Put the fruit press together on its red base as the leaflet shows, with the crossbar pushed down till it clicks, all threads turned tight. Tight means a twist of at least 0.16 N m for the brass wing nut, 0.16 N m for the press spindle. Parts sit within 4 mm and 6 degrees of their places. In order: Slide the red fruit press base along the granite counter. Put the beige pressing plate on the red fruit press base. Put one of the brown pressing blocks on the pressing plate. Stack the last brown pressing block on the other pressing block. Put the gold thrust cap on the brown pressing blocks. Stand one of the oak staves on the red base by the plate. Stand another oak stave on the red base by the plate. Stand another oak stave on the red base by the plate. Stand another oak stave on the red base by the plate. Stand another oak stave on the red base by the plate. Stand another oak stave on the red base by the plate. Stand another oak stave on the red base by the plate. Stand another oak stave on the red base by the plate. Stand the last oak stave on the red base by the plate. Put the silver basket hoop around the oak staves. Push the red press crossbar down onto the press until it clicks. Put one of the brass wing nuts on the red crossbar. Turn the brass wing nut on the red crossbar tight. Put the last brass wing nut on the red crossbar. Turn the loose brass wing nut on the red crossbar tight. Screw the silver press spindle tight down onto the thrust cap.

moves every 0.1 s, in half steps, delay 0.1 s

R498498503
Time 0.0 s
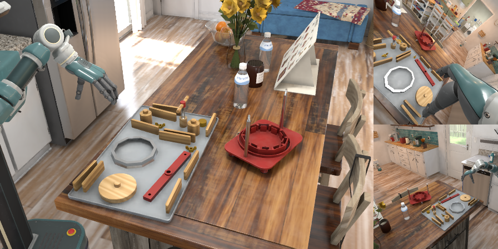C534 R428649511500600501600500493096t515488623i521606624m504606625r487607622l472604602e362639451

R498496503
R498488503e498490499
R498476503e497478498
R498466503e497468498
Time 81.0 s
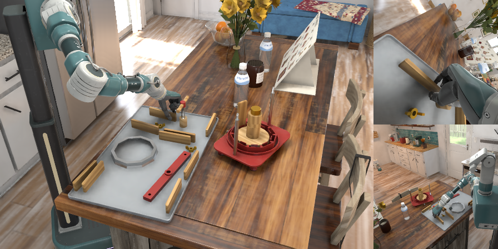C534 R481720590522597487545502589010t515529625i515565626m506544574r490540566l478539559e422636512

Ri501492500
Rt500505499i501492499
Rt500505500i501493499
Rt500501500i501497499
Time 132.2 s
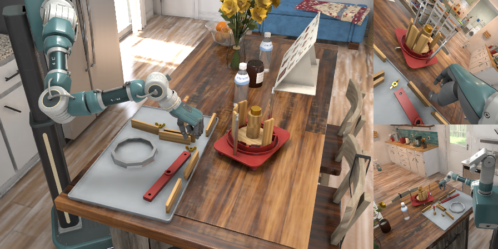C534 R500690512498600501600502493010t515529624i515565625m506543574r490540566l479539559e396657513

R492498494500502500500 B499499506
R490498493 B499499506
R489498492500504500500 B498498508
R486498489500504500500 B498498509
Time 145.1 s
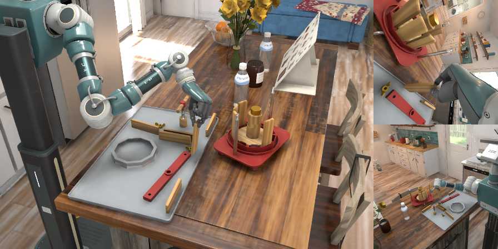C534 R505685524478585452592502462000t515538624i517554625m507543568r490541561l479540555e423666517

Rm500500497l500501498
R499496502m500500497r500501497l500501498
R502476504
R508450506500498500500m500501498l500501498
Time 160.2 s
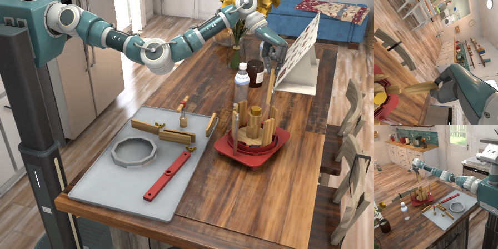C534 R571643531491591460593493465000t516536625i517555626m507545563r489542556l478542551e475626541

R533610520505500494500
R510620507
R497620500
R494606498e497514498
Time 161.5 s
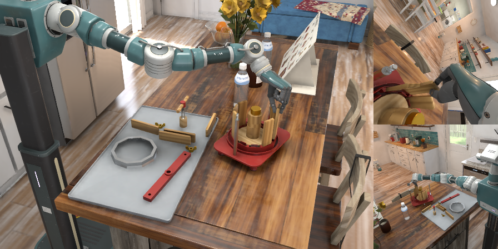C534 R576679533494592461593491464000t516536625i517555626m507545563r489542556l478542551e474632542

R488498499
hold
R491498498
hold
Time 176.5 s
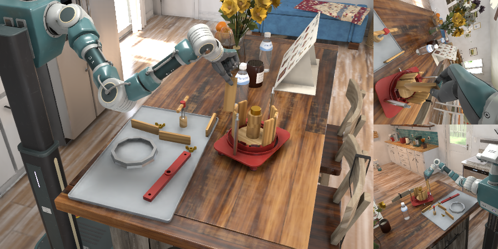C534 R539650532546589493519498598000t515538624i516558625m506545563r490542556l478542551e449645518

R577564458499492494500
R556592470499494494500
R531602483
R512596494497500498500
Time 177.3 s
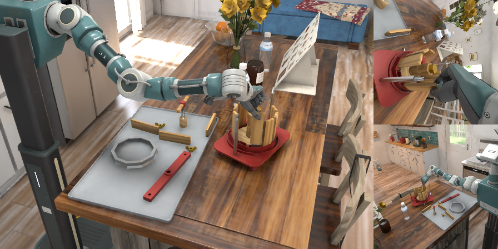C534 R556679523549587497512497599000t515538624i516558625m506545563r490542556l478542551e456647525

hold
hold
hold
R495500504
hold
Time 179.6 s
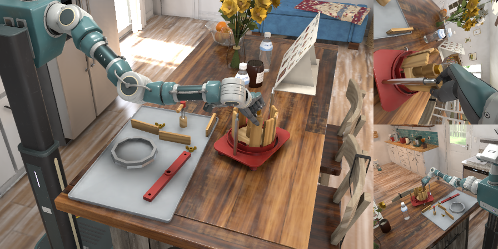C534 R556684524550587498512495599000t515538625i516558625m506545563r490543556l478542551e455649526

R496510505
R496508505
R498508503
R498508503
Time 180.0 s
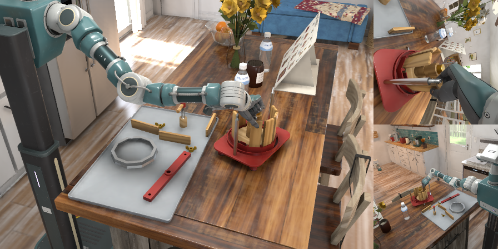C534 R556687524550587498512495599000t515538625i516558625m506545563r490543556l478542551e455650526

R498504503
R496502502
hold
hold
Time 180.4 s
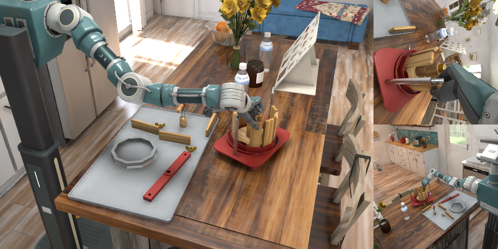C534 R556688524550587498512495599000t515538625i516558625m506545563r490543556l478542551e455650527

R498500503
Rt501506498i500495498
R498498503t501500500i500499500
Rt500499500i500501500
R498496503t500498500i500501500
R496484505t500498500i500502500
R496464505t500497500i500503500
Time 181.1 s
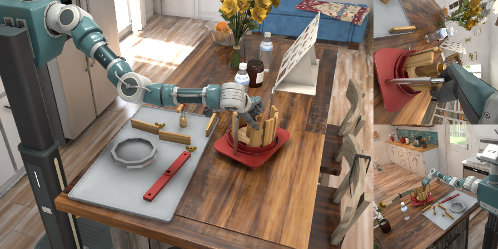C534 R556687524550587498512495599002t515536625i516560625m506545563r490543556l478542551e455650526

R491438506502500501500t500492500i499507500m500500502r500499504l500498502
R483408509502500504500i499505500m500499507l501498503
R457404520500502510500t500495500i499502500m500500506r500498507l501498506e487480475
R426428534501506518500m500500503e463502469
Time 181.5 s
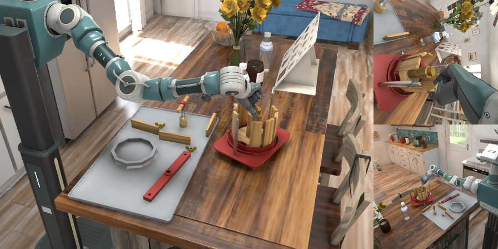C534 R552670526546589498513495599011t515528625i515566625m506544568r490542560l479540554e453647522

R402470543503510525500i500499500m500499504r499500504e449524471
R392512546504510528500r500500502l500500502
R394546547504508528500m500499504r500500502l500500502
R400566545504508528500
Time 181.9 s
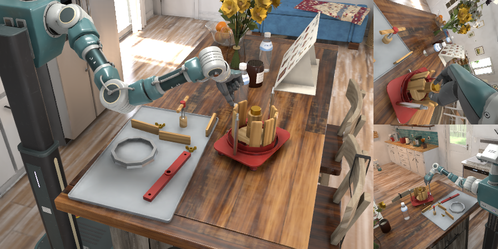C534 R529670535529596496521497598011t515528625i515565625m507543572r490541564l479539558e439655517

R406578544505508526500m500501502r500500502
R409584541506508525500r500499501
R413590539506508522500
R419596537506508522500
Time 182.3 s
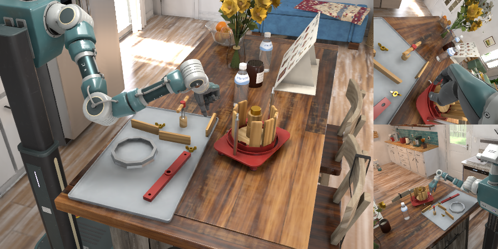C534 R509688543512599498528499596011t515528625i515565625m507543574r490540566l479539559e424666518

R430596532505506519500
R442594526503504515500
R459580521502504511500
R478558513502502507500
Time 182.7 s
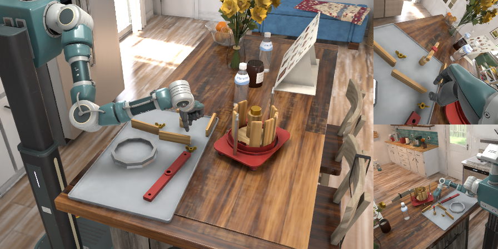C534 R496708548500600500532500595011t515528625i515565625m507543574r490540566l479539559e412674522

R491534506
R496514502
hold
hold
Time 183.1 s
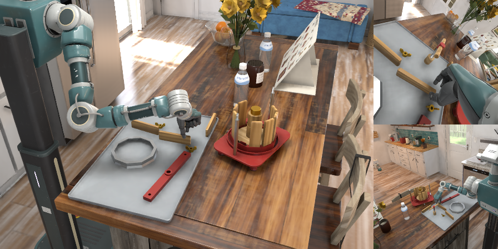C534 R495712549499600501532499595011t515528625i515565625m507543574r490540566l479539559e411675523

hold
hold
hold
R500500503
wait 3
R500510503499500502500
R500522503
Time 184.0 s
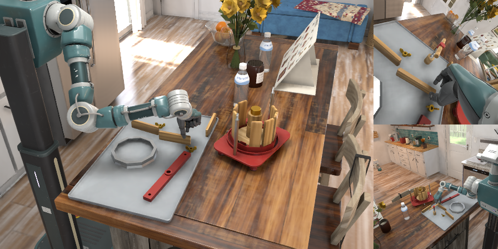C534 R495713549498600501532500595011t515528625i515565625m507543574r490540566l479539559e411675523

R500528503497500500500
R499528504
R498522503
R499514502
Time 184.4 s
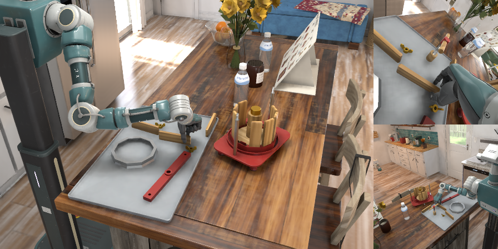C534 R495719549498600500532501595011t515528625i515565625m507543574r490540566l479539559e411677524

R499506502
hold
R498500503
hold
Rt500504500i500498500
Rt500506500i500496500
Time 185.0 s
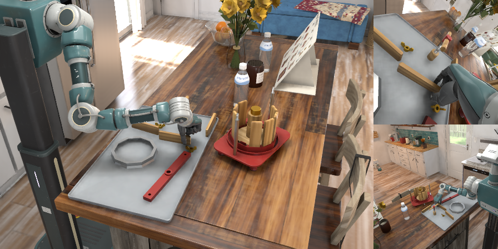C534 R495720549498600500532501595011t515528625i515565625m507543574r490540566l479539559e411677524

Rt500506500i500496500
Rt500506500i500495500
Rt500506500i500495500
Rt500506499i500495500
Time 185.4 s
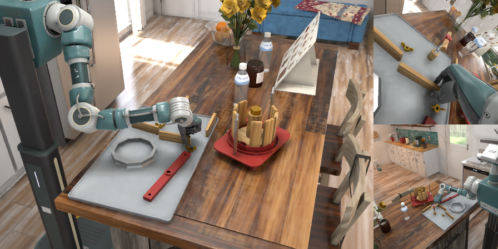C534 R495720549498600500532501595001t515536625i516560626m507544574r490540566l479539559e411677524

Ri501495500
Ri501497499r500500499
R499496502m500500498r500501498l500500499
R499484502l500500498
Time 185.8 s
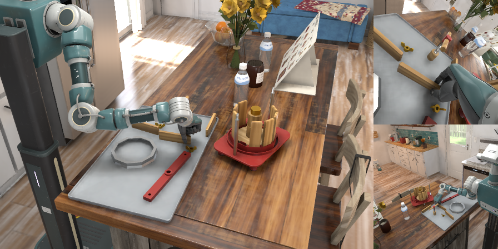C534 R495720549498600500532501595000t515537625i516559626m507544574r490540566l479539559e411677524

R499468502i500497499m500500497r500501498
R498452503496500492500
R495444504493500482500
R491442506492500474500
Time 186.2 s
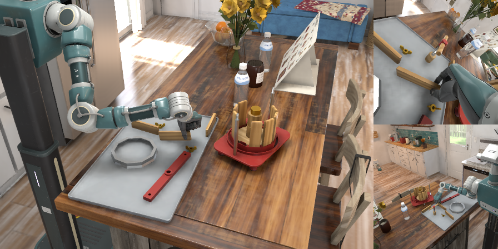C534 R495712549502600498532501595000t515537625i516559626m507544571r490541563l479539557e409675522

R491440506490500470500
R492440504489500469500
R492442504489500469500e468506506
R494446505490500470500
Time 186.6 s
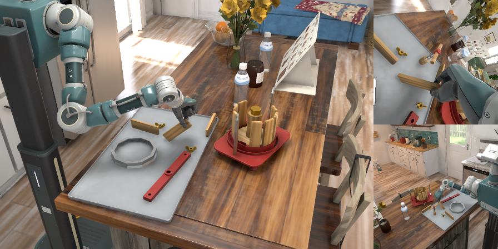C534 R495699549524596490532502595000t515537625i516559626m507544571r490541563l479539557e401676522

R494450505491500473500
R495458504491500476500
R495466504493500480500
R496474505495500486500
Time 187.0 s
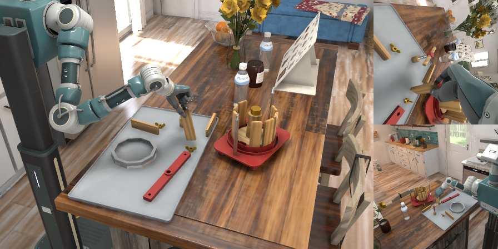C534 R494689549543589484532502595000t515537625i516559626m507544571r490541563l479539557e395676523

R498482503497500490500
hold
hold
hold
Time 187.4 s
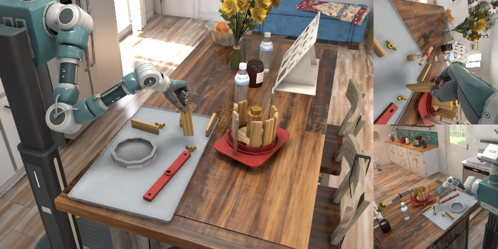C534 R494686549548586483532501595000t515538625i516559626m507544571r490541563l479539557e394677523

R498496503t502506498i501494498m500500499r500500499l500500499
R498494503t502510496i502490496m500500497r500500497l500500498
Rt502511496i502490496
Ri502490497m500500497r500500497l501501498
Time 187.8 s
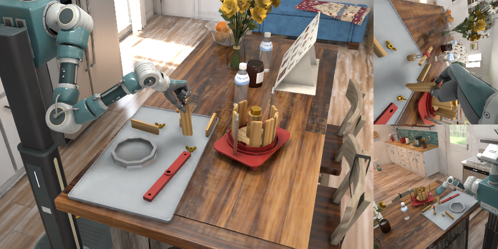C534 R494685549548586483532501595000t516539624i516557625m507544569r490541562l478540556e394676523

Rm500500497r500500497l501501498
Rm500500497l501501498
R499496504i501490496m500500497r500501497l500501498
R498478503
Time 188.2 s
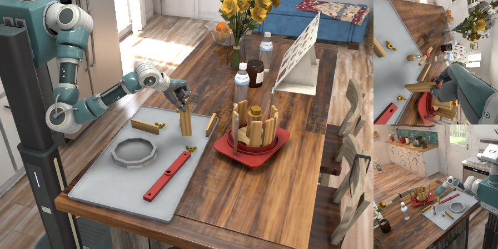C534 R494685549548586483532501595000t516539624i517558626m507544565r490541559l479541553e394676523

R502454501i501489496m500501498l500501498
R519432495502504501500r499501499
R540416487502508504500
R563416477502514504500e599458470
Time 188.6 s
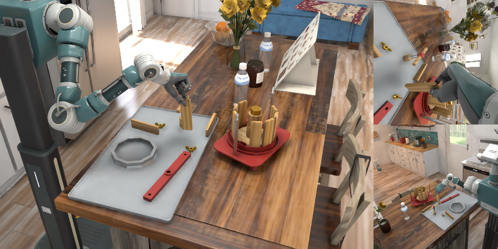C534 R497674548547586482534501594000t516538624i516558625m507545563r490542557l479542551e404670517

R580422471502518504500
R593430467504520505500
R597436465504520505500
R602446462505522504500
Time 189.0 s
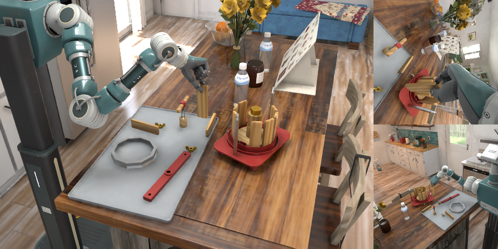C534 R516658541541589479546500589000t516538624i516558625m507545563r490542556l478542551e426659513

R605458462505522504500
R609476460503522502500
R604500459503522502500e581474536
R572548472502516501500e547510538
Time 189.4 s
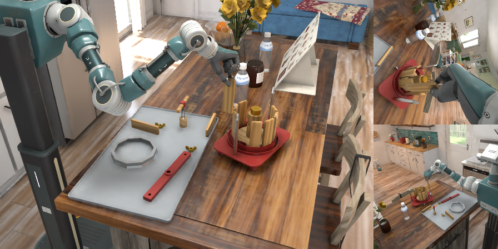C534 R539651531533591476560499580000t516538624i516558625m507545563r490542556l478542551e445650517

R537590488500510500500
R511606496
R498598499
R496576502
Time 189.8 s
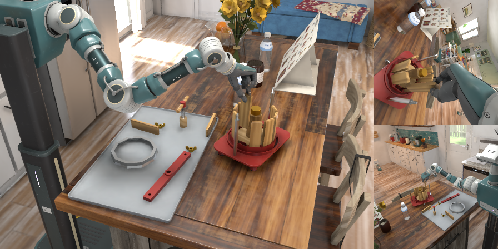C534 R546669528531592475565499576000t516538624i516558625m507545563r490542556l478542551e443657521

R498550503
R498524503
Rt501510497i502488496r500501499
hold
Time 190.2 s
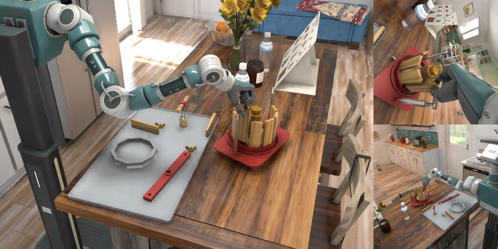C534 R546678528531592475565499576000t516538624i516558625m507545563r490542556l478542551e441660522

hold
hold
hold
R498500503
R498502503502498501500
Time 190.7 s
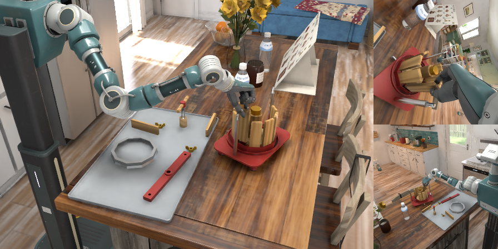C534 R546678528531592475565499576000t516538624i516558625m507545563r490543556l478542551e441660522

R498506503
R498508503
R498510503
R498510503
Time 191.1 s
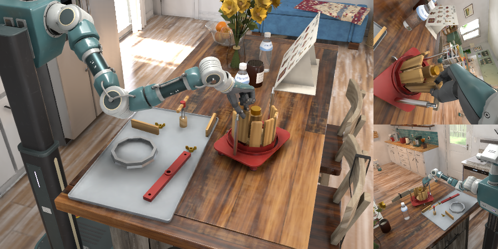C534 R546680528531592476564498577000t516538624i516558625m507545563r490543556l478542551e441661522

R498510503
R499508502
R499508502
R498510503
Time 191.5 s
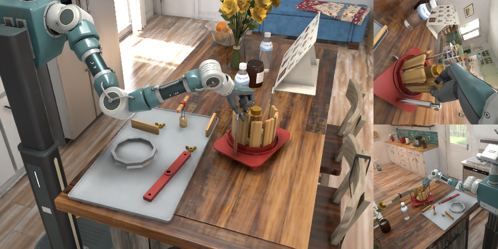C534 R546682528531592476564498577000t516538624i516558625m507545563r490543556l478542551e440662522

R498510503
R498510503
R499510502
R499510502
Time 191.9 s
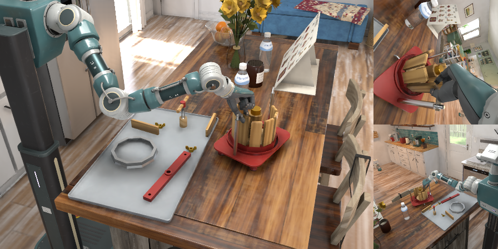C534 R546685529531592476564498577000t516538624i516558625m507545563r490543556l478542551e440663523

R498508503
R498508503
hold
hold
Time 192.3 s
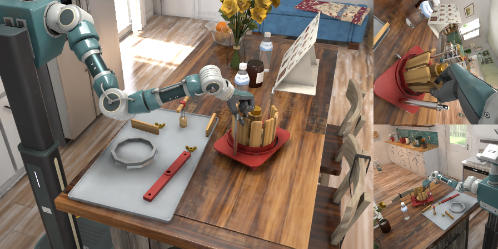C534 R546687529531592476564498577000t516538624i516558625m507545563r490543556l478542551e439663523

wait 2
Rt501508498i501491497
R498496503t500503499i500497499
Rt500499500i500501500
R498492503t500499500
R498476503t500498500i500502500
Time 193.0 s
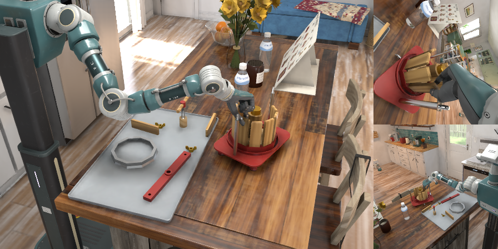C534 R546687529531592476564498577001t515536625i516559626m507545563r490543556l478542551e439663523

R495458506502504501500t500498500i500502500
R478450526505524506500t500493500i499506500m500500502r500499501l500499501
R460454550512546511500m500501504r500499502
R452468564518558513500m500500505r500498506l501498505
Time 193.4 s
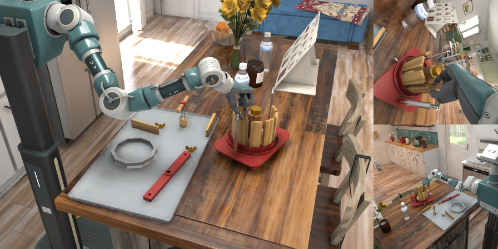C534 R543678532525594475573499568007t515532625i516563625m507545564r490542556l478541551e439662522

R449484567520562513500m500498507r500499504l500499504
R449502567522562511500m499498506r500499507
R448514566523564510500l501498503
R446532564524564508500r500499504l501499503
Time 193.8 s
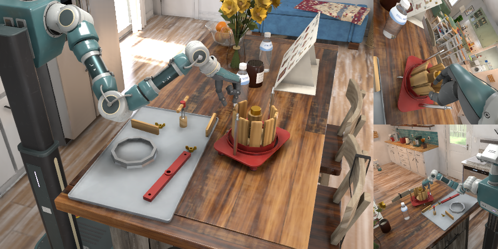C534 R532676546507598481596499528011t515529625i515566626m506543572r490541563l478540556e437670528

R447550563524562505500m500500502r500500502
R452576556523558503500r500500501
R458598548520550500500l500500501
R471608535514534498500
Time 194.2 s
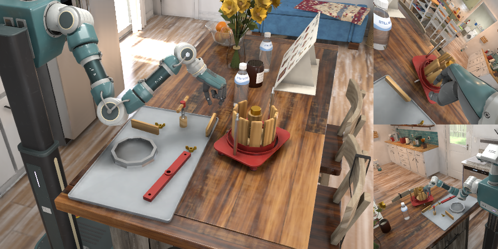C534 R520690559499600497598501482011t515529625i515566626m506543574r490540566l479539558e428683539

R481602521507520498500l500500501
R490580510503510500500
R495552504
R499524502
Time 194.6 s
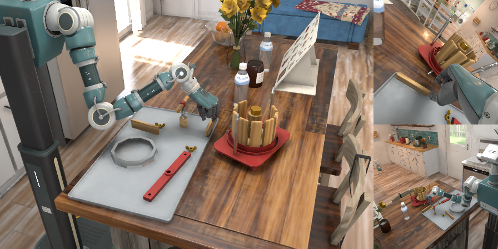C534 R517709563500600502595501469011t515529625i515566626m506543574r490540566l479539559e419688545

R497508500
hold
hold
hold
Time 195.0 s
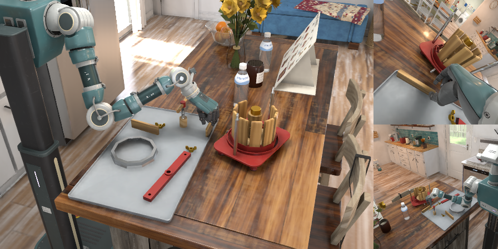C534 R517712563500600502595501469011t515529625i515566626m506543574r490540566l479539559e418689545

R499498502
R499504502e505496494
R496516502498502503500
R494524501496502505500
R497526500
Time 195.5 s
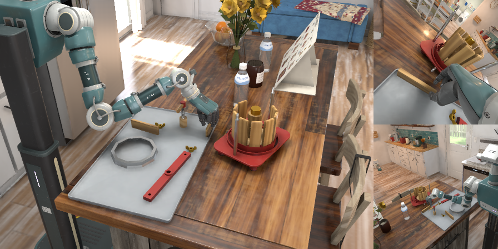C534 R517715563498600500595502468011t515529625i515566626m506543574r490540566l479539559e418688545

R499522502
R499518502
R499510502
R497504500
